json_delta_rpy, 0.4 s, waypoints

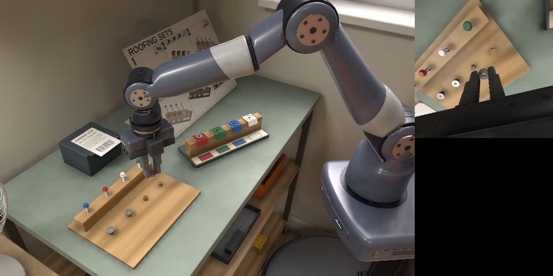R 626 -19 89, 0 0 -100, -88 -48 0, 17. Base. Camera 554 616 672, -8 -79 -61, -100 9 1

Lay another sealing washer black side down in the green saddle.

{"arm": {"position": {"x": -113.4, "y": -115.5, "z": 26.3}, "rotation": {"roll": 0.1, "pitch": 0.0, "yaw": 0.0}, "grip": 0.12}}
